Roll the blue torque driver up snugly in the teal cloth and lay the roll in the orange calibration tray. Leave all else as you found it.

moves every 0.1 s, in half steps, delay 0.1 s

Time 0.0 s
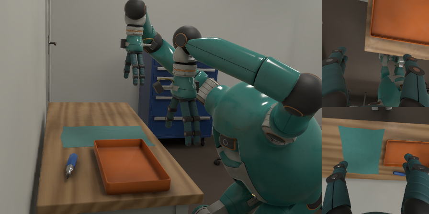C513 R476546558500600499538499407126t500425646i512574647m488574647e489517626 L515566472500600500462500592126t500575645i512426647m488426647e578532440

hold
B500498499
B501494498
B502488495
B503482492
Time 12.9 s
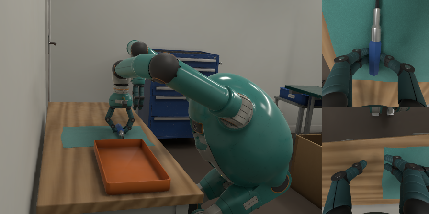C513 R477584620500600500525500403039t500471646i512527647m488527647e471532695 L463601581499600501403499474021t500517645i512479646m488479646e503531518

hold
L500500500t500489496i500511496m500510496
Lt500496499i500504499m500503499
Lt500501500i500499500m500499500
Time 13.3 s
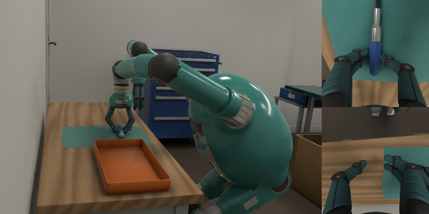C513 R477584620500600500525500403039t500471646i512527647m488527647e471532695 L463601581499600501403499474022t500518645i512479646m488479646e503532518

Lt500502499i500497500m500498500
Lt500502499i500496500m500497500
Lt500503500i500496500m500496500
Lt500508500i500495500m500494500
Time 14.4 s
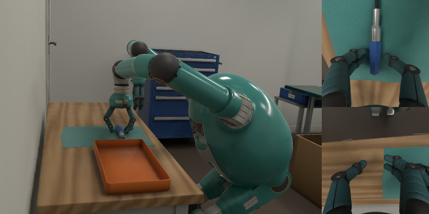C513 R477584620500600500525500403039t500471646i512527647m488527647e471532695 L463601581499600501403499474039t500528645i512472647m488472646e503531518

L500482500
L503472497500506500500
L509464492498514499500
L522468484498532499500
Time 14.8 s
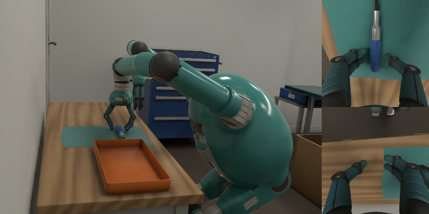C513 R477584620500600500525500403039t500471646i512527647m488527647e471532695 L463597580499600501403499476040t500529645i512472647m488472646e503530518

L534476473499550497500
R501504492 L545488464501568498500e527502456
R501508484 L554494459501578498500e531508449
R503516472 L557496455499582497500e533510450
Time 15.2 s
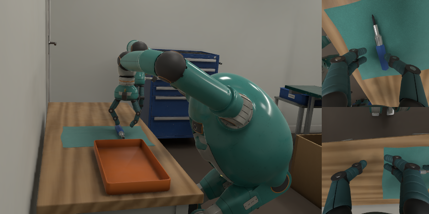C513 R477584620500600500525500403039t500471646i512527647m488527647e471532694 L470592575500600500401500510040t500529645i512472647m488472646e508529511

R506522462498500499500 L557498455499584497500e534512452
R506524456 L556500457499584497500e537514451
R505524453498498499500 L554500459499582497500e536516455
R505524453498498499500 L545502464499578497500e531514464
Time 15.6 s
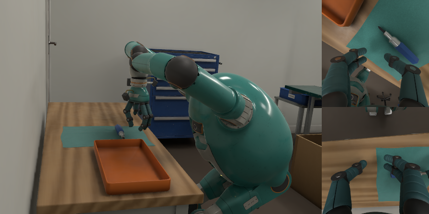C513 R479589611501600499525499403039t500471646i512527647m488527647e467533684 L484591565501600498430502572040t500529645i512472647m488472646e517533498

R505522458 L535508471499572497500e524514472
R504516470498500499500 L522510484499554497500
R502512480 L511510493499536497500
R501506490497500501500 L503506497500518500500
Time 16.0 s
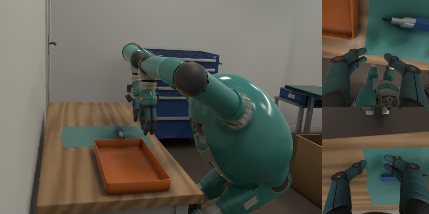C513 R479593603501600498526498403039t500471646i512527647m488527647e465534678 L490593559501600497467503594040t500529645i512472647m488472646e521535494

hold
hold
L499500502
hold
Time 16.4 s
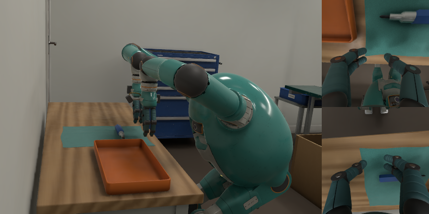C513 R480594602500600497526497403039t500471646i512527647m488527647e465534677 L491593559501600497475503597040t500529645i512472647m488472646e521536493

hold
R501508504 L499508502
R503522509501500498500 L499522504
R505532512 L499532504
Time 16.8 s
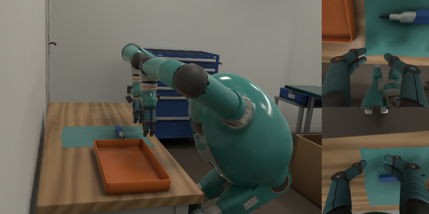C513 R480595603501600497526497403039t500471646i512527647m488527647e465535678 L491595559501600497475503597040t500529645i512472647m488472646e520537493

R502534507 L499536502
R502528501 L500528500
R501518498 L500518500
R500510500 L502510501
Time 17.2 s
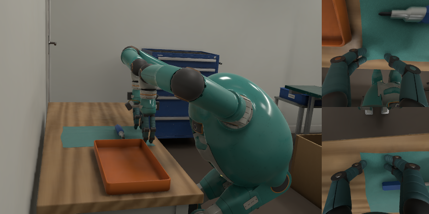C513 R480601604501600497526497403039t500471646i512527647m488527647e464538678 L490601560501600497475503597040t500529645i512472647m488472646e519539493

R500506500 L502506501
R500508500t500499500 L501504498t500500501
Lt500501501
hold
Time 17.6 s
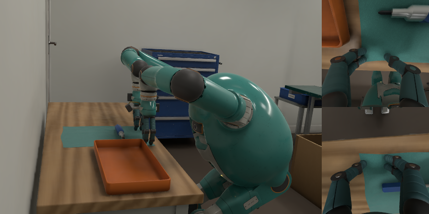C513 R480602604501600498526497403039t500471645i512527647m488527647e463538678 L491602560501600497475503597039t500529645i512472647m488472646e519540493

hold
R501506498t500504501i500495500m500495500 L499506502t500496500i500505500m500504500
R502506494 L499506504
R502504492i500495500m500495500 L498506506t500496500i500505500m500504500
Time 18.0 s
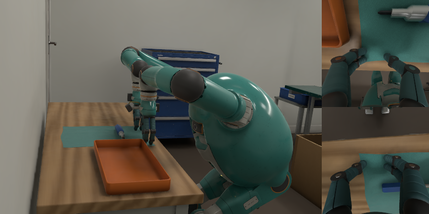C513 R480602604501600498526498403037t500472646i512526647m488525647e463538678 L490602560501600498475502597036t500527645i512474647m488474646e519540493

R503506490t500506500i500495500m500495500 L498506508t500496500i500505500m500504500
R502506488t500506500i500495500m500495500 L498506508t500496500i500505500m500504500
R502504488t500506500i500495500m500495500 L498506508t500497501i500505500m500504500
R503504490t500506500i500495500m500495500 L497506510t500497501i500505500m500504500
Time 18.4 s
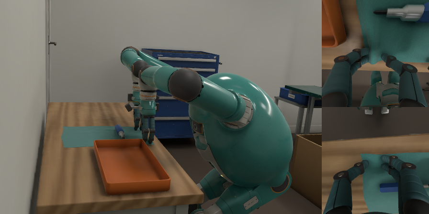C513 R481602602501600498526498403025t500477646i512520647m488519647e463538676 L490602562501600497475503597025t500521644i512480646m488478646e517540494

R503504490t500505500i500495500m500495500 L497506510t500497501i500504500m500504500
R501504490t500505500i500495500m500495500 L497506510t500497501i500504500m500504500
R502504488t500505500i500495500m500495500 L497506510t500498501i500504500m500504500
R501504490t500505500i500495500m500495500 L498504508t500498501i500504500m500504500
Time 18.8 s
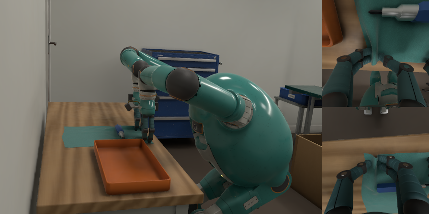C513 R481602599501600498526498403012t500484645i512513647m488513647e463538673 L489602564501600497475503597011t500513644i512485646m488483646e515539496

R502504492t500505500i500495500m500495500 L498504508t500498501i500504500m500504500
R502506494t500504500i500495500m500495500 L498506506t500498501i500504500m500504500
Rt500504500i500495500m500495500 Lt500498502m500504501
R504504499t500504500i500495500m500495500 L504506501t500498502i500503501m500503501
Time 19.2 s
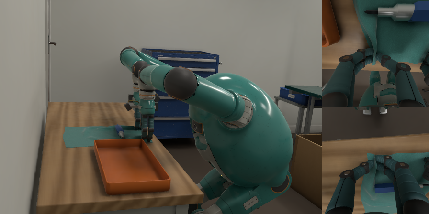C513 R482602598501600497526497403000t500490645i512507647m488507647e462538672 L489602565501600497475503597003t500509645i512490646m488488646e514539497

R514504502t500504501i500495500m500495500 L513506504t500497501i500503501m500504501
R525506506t500504501i500495500m500495500 L527506507t500496500i500504500m500505500
R537506510t500501499i500498499m500498499 L537506508t500496500i500505500m500505500
R540506513t500506497i500494497m500494497 L539506509t500499500i500505500m500505500
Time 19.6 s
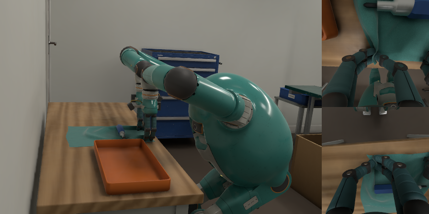C513 R486601599501600497525497403000t500492646i512505648m488505648e463537672 L494602567500600497475503597000t500506646i512492647m488492647e514539497

R532506511t500510495i500490496m500490496 L534506507t500501500i500506500m500506500
R521504507t500513494i500489495m500489495 L523506506i500507499m500507499
R511504504t500513495 Lt500497499i500503499m500503499
Lt500492497i500505497m500505497
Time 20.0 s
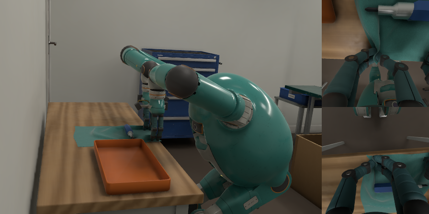C513 R491602601501600497526497403000t500492646i512504647m488504647e463536672 L498602568500600497475503597000t500508646i512495648m488495648e515538497

Lt500488495i500508496m500508496
Lt500486494i500510495m500510495
hold
hold
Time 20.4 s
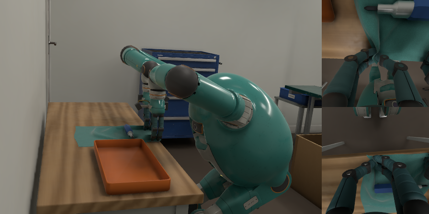C513 R491602601501600497526497403000t500492646i512505647m488504647e463536672 L498602568500600497475503597000t500507646i512495647m488495647e515538497

hold
R498498499 L499500497
R492490498 L493490496
R479476493 L481476494
R465464491 L470462494
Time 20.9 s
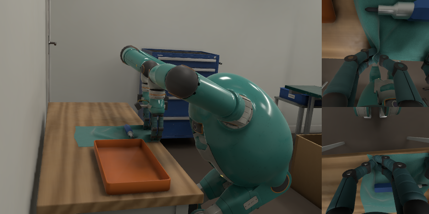C513 R490601601501600497526497403000t500492646i512505647m488504647e463536672 L498601568501600497475503597000t500506646i512495647m488495647e515538497

R453462489 L457460490
R444466486 L446466486
R436474483e501496498 L436476483e496496507
R432484482e500500494 L432486482e491498510
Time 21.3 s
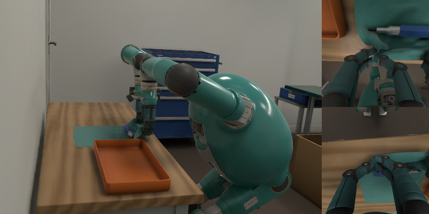C513 R481593598501600497526497403000t500492646i512505647m488504647e464535673 L489593565501600497475503597000t500506646i512495647m488495647e515537498

R432496482e495508488 L432496482
R432506482e494512487 L435506481
R437512481 L438512484
R444514486 L444516486
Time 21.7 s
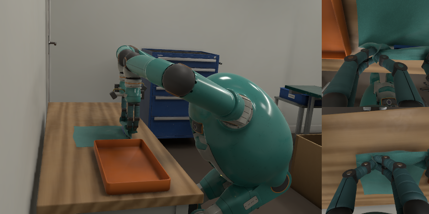C513 R466591594502600497526497403000t500492646i512505647m488504647e463537671 L475592562502600497475503597000t500506646i512495647m488495647e512537500

R451520488 L452520486
R461524489 L461522489
R473520491 L475520492
R484516497 L486514498
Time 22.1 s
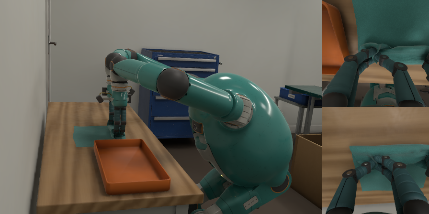C513 R456595591502600497526497403000t500492646i512505647m488504647e461541668 L464596559502600497475503597000t500506646i512495647m488495647e509541502

R494510498t500509496i500491497m500492497 L494508500
Rt500507497i500493497m500493497 L498504499
hold
Rt500508497i500492497
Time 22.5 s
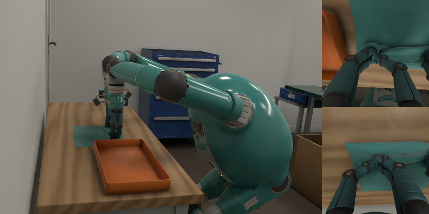C513 R453597591501600497526497403000t500492646i512505647m488504647e461542667 L462598558501600497475503597000t500506646i512495647m488495647e508542502

Ri500493497 L500500500t500488495i500509496m500509496
R498500499t500503498i500498498m500498498 L498500499t500498497i500500498m500500498
R496500499t500494499i500508499m500508499 Lt500515500i500484500m500485500
R494500498t500487499i500515499m500515499 L496500499t500525500i500474500m500478500
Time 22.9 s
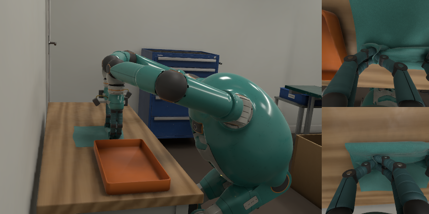C513 R453597591501600497526497403000t500492646i512505647m488505647e461542667 L462598558501600497475503597000t500507645i512494646m488494646e508542502

R492498499t500486500i500515500m500515500 L492500498t500526500i500476500m500475500
R492496499t500491500 L490498497t500516500i500484500
R492490498t500497500 L492492499m500491500
R494474500 L494480500i500497500
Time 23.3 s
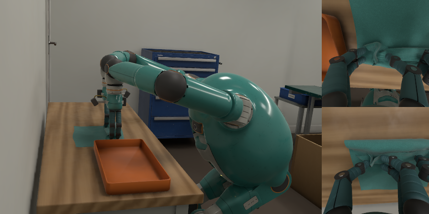C513 R451596590501600497526497403025t500478645i512520647m488520647e461542666 L460597558501600497475503597048t500533646i512468647m488468646e507542503

R493462508 L496470501499500504500
R489458526 L498466508496500511500
R486460550e510480541 L498466518494500523500
R480468575e512484565 L502476532491500539500e514468502
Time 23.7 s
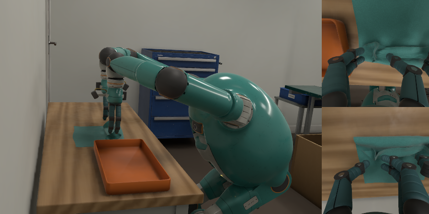C513 R450589594501600497526497403025t500478645i512521647m488520647e461540668 L459591559495600495474503597050t500534646i512467647m488467647e508540504

R477474591e514492578 L507488544487500553500
R470480593 L507498551485500560500
R458484583502500501500 L505504554484502562500
R437490557 L505504554483502564500
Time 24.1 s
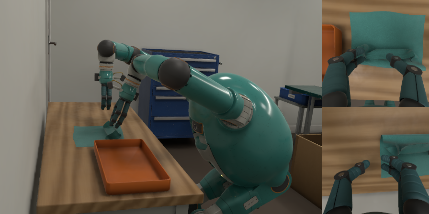C513 R444584613501600497526496403025t500478645i512521647m488520647e465538684 L459589568457589486473503596050t500534646i512467647m488467647e510534505

R418494532504502501500 L505504554485502567500
R409498514e490500467 L503506554485500567500
R410502506506500502500 L501506555485500565500
R430500502 L499510554486502561500e449514624
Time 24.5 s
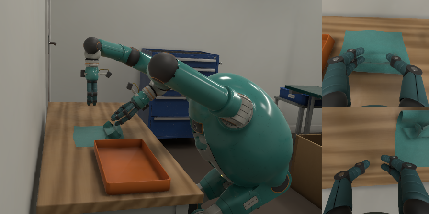C513 R426582619501600499525498403025t500478645i512521647m488520647e464539684 L459589580420556477473502596050t500534646i512467647m488467647e502531520

R453502502 L497518549488502555500e460518630
R477500501 L498518539491500541500e477506615
L498516527493500527500e491496585
L498510512e498496544
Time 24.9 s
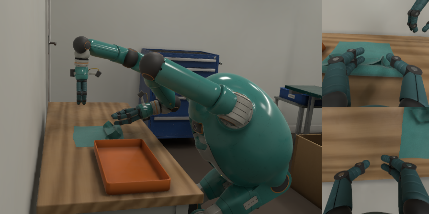C513 R418583620500600500525500403025t500478645i512521647m488520647e462540678 L459591589406523475474500597050t500534646i512467647m488467647e493534546

L499504502499500504500
hold
hold
L498502499
L492510499501500498500
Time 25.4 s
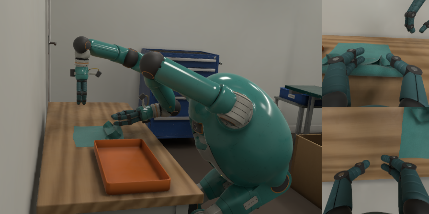C513 R418582620500600500525500403025t500478645i512521647m488520647e462540678 L459592590405519475474500597050t500534646i512467647m488467647e493533552

L486516498
L490520497
L496520499
L500518500
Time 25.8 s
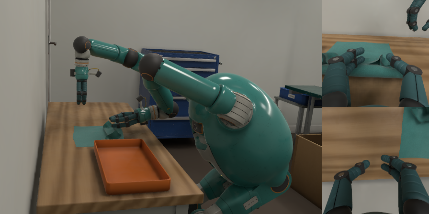C513 R418582620500600500525500403025t500478645i512521647m488520647e462540678 L456594590405519475474500597050t500534646i512467647m488467647e492535552

L500514500
L492512498
L483510494
L468510489
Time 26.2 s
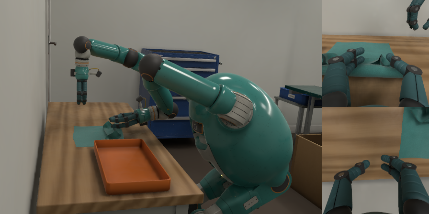C513 R418582620500600500525500403025t500478645i512521647m488520647e462540678 L456595590405519474474502597050t500534646i512467647m488466647e492535552

L456510488m500501500
L448510485
L444510484
L440510485
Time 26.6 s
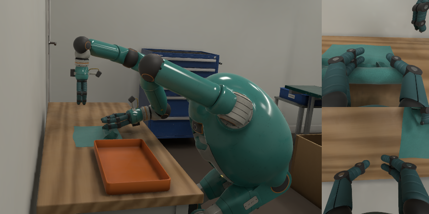C513 R418582620500600500525500403025t500478645i512521647m488520647e462540678 L447595587405519474474501597050t500534646i512467647m488467647e492535547

L440510485
L440510485
L440510483
L440510483
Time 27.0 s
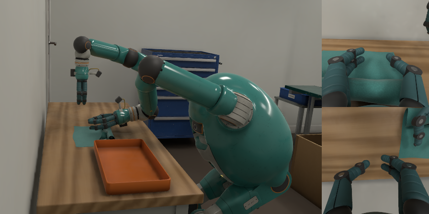C513 R418582620500600500525500403025t500478645i512521647m488520647e462540678 L435596584405520474474501597050t500534646i512467647m488467647e492536543

L442510483
L442508485
L442508485
L444508486
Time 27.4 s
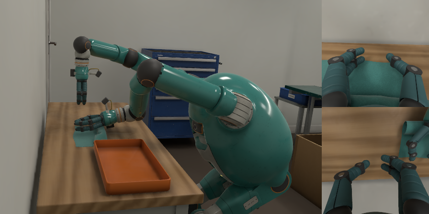C513 R418582620500600500525500403025t500478645i512521647m488520647e462540678 L420598580405520474474501597050t500534646i512467647m488467647e492540539

L450510486
L461512489
L473512491
hold
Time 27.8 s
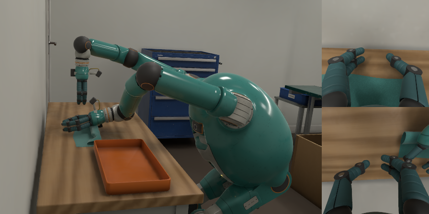C513 R418582620500600500525500403025t500478645i512521647m488520647e462540678 L411598578406521475474500597050t500534646i512467647m488467647e491541538

L498508499
L500508500
hold
hold
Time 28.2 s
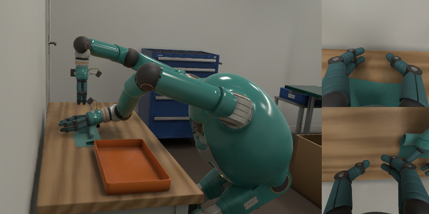C513 R418582620500600500525500403025t500478645i512521647m488520647e462540678 L410598577406522475474500597050t500534646i512467647m488467647e491542538

L500500500
L504492501
L517480506
L535472509
